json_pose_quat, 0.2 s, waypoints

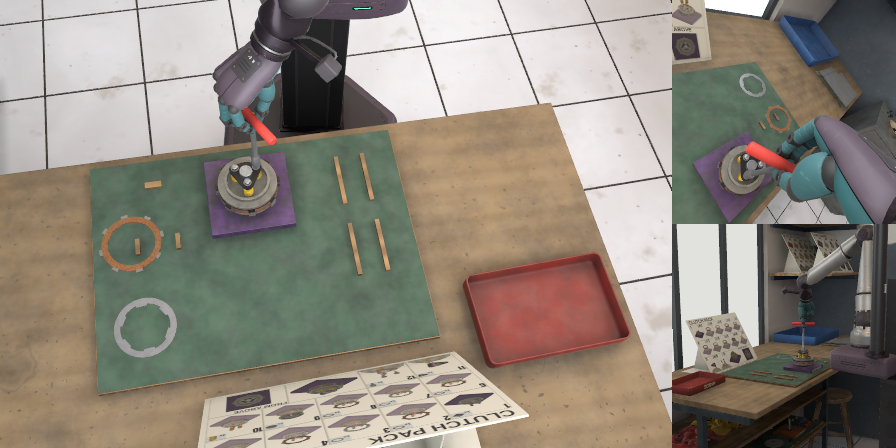R 465 -95 1059, -5 5 -100, 57 -82 -7, 0, tips 15 39 123, 23 54 124, 6 54 124, -10 43 56, -22 41 51. Base. Camera 1056 -9 1949, -42 4 -90, 0 100 4
{"arm": {"position": [0.465, -0.095, 1.059], "rotation": [0.030, -0.954, -0.299, 0.019], "gripper": 0.000, "thumb": [0.015, 0.039, 0.123], "index": [0.023, 0.054, 0.124], "middle": [0.006, 0.054, 0.124], "ring": [-0.010, 0.043, 0.056], "little": [-0.022, 0.041, 0.051]}, "base": [0.000, 0.000, 0.000]}

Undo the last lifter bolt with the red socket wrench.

{"arm": {"position": [0.465, -0.095, 1.058], "rotation": [0.030, -0.953, -0.300, 0.019], "thumb": [0.016, 0.050, 0.120], "index": [0.022, 0.047, 0.122], "middle": [0.005, 0.048, 0.122], "ring": [-0.010, 0.042, 0.056], "little": [-0.021, 0.041, 0.051]}}
